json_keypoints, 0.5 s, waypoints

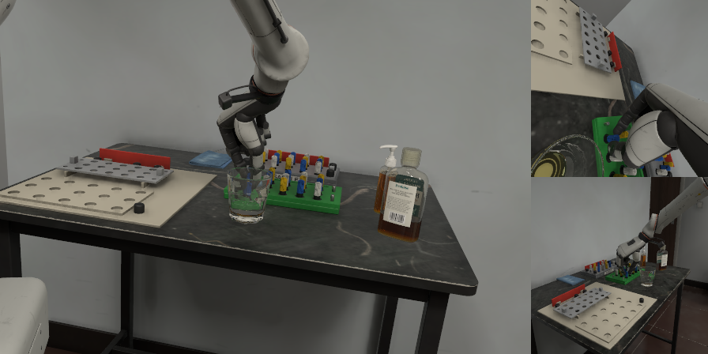R 665 -410 808, 12 -27 -96, 91 41 0, 3, tips 21 47 177, 23 80 178, 9 62 99, -14 58 88, -30 57 79. Base. Camera -288 -203 1078, 93 -24 -27, -22 -97 9
{"arm": {"points": [650.7, -377.4, 923.1, 654.1, -414.2, 808.3, 675.1, -404.9, 808.3], "thumb": [20.5, 46.9, 176.7], "index": [22.8, 80.3, 178.2], "middle": [8.9, 62.0, 98.6], "ring": [-13.9, 57.8, 88.3], "little": [-30.1, 57.0, 79.3]}, "base": [0.0, 0.0, 0.000]}

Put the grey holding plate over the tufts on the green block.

{"arm": {"points": [653.1, -372.4, 937.8, 648.2, -413.0, 823.2, 685.9, -396.2, 823.0], "thumb": [21.4, 35.4, 176.7], "index": [21.7, 95.4, 178.1], "middle": [8.9, 62.1, 101.8], "ring": [-13.9, 57.8, 91.5], "little": [-30.2, 56.5, 82.0]}}
